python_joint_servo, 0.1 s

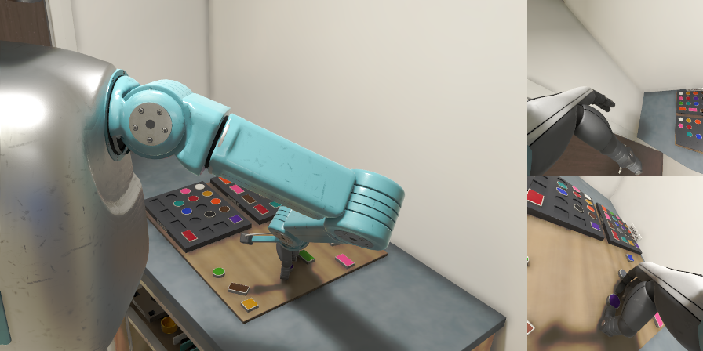R joints -14 71 -29 109 9 -33 69, 332 -412 8, 0 0 -100, 100 -8 0, 17, tips 18 24 107, 17 70 108, 6 44 74. L joints 117 1 -59 70 66 -113 60, 473 -8 598, 0 0 -100, -100 0 0, 96, tips 15 12 123, 21 -106 124, 4 -106 125. Torso joints 436. Base. Camera -668 -440 830, 86 7 -51, 10 -99 3
right.servo_j([-0.243, 1.237, -0.510, 1.900, 0.152, -0.580, 1.207])
right.gripper.move(0.017)
right.move_thumb(0.018, 0.024, 0.107)
right.move_index(0.017, 0.070, 0.108)
right.move_middle(0.006, 0.044, 0.074)
left.servo_j([2.041, 0.016, -1.033, 1.219, 1.148, -1.972, 1.055])
left.gripper.move(0.096)
left.move_thumb(0.015, 0.012, 0.123)
left.move_index(0.021, -0.106, 0.124)
left.move_middle(0.004, -0.106, 0.125)
torso.move(0.436)
base.move(0.000, 0.000, 0.000)

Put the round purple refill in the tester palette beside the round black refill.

right.servo_j([-0.244, 1.237, -0.509, 1.901, 0.152, -0.580, 1.208])
right.gripper.move(0.011)
right.move_thumb(0.018, 0.029, 0.107)
right.move_index(0.018, 0.065, 0.108)
right.move_middle(0.006, 0.043, 0.075)
